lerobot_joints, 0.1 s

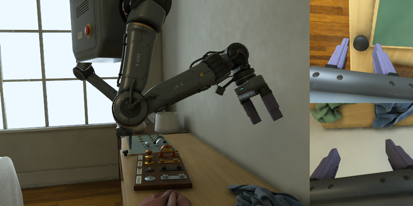R joints -24 5 30 139 -1 -99 0, 285 -480 327, 21 -39 -90, 42 86 -27, 94. L joints 10 64 -58 97 -45 -31 -22, 263 387 53, 1 0 -100, 85 -53 1, 50. Torso joints 603. Base. Camera -396 -874 448, 57 81 -9, 82 -58 -3
{"right_j1.pos": -24.0, "right_j2.pos": 4.8, "right_j3.pos": 30.2, "right_j4.pos": 138.8, "right_j5.pos": -0.8, "right_j6.pos": -98.7, "right_j7.pos": 0.4, "right_grip.pos": 100, "left_j1.pos": 9.5, "left_j2.pos": 63.5, "left_j3.pos": -58.3, "left_j4.pos": 96.9, "left_j5.pos": -44.5, "left_j6.pos": -31.0, "left_j7.pos": -22.1, "left_grip.pos": 53, "t1.pos": 603.5, "forward.pos": 0.0, "left.pos": 0.0, "turn_left.pos": 0.0}

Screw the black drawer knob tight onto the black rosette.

{"right_j1.pos": -24.0, "right_j2.pos": 4.8, "right_j3.pos": 30.2, "right_j4.pos": 138.8, "right_j5.pos": -0.8, "right_j6.pos": -98.7, "right_j7.pos": 0.4, "right_grip.pos": 100, "left_j1.pos": 9.4, "left_j2.pos": 62.0, "left_j3.pos": -58.9, "left_j4.pos": 94.5, "left_j5.pos": -43.1, "left_j6.pos": -30.8, "left_j7.pos": -23.7, "left_grip.pos": 53, "t1.pos": 603.4, "forward.pos": 0.0, "left.pos": 0.1, "turn_left.pos": 0.0}
